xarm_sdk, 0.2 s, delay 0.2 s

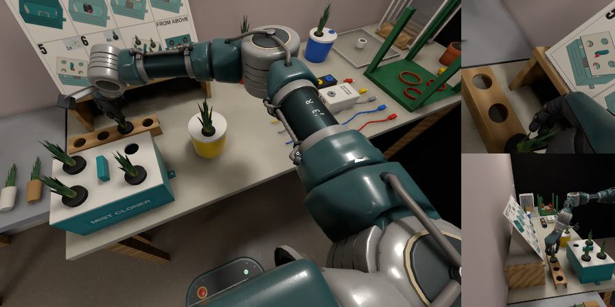R 633 135 104, 0 0 -100, 86 52 0, 25, tips 15 27 124, 24 67 125, 7 68 125, -10 40 66, -21 39 59. Base. Head -22 57. Camera 120 -27 553, 50 -20 -84, -37 -93 0
arm.set_servo_cartesian([632.6, 134.5, 103.9, -179.9, -0.1, 121.1])
arm.set_gripper_position(226)
arm.move_thumb(15.2, 26.9, 124.4)
arm.move_index(24.0, 66.7, 125.4)
arm.move_middle(6.5, 67.9, 125.0)
arm.move_ring(-9.8, 39.9, 65.6)
arm.move_little(-21.4, 39.3, 59.1)
base.move(0.0, 0.0, 0.0)
head.move(-21.7, 57.4)

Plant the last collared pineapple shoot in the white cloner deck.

arm.set_servo_cartesian([632.9, 134.6, 77.3, -180.1, -0.1, 121.1])
arm.set_gripper_position(182)
arm.move_thumb(15.2, 30.1, 124.0)
arm.move_index(23.3, 62.2, 125.6)
arm.move_middle(6.5, 64.6, 125.2)
arm.move_ring(-9.8, 39.9, 65.7)
arm.move_little(-21.5, 39.4, 59.6)
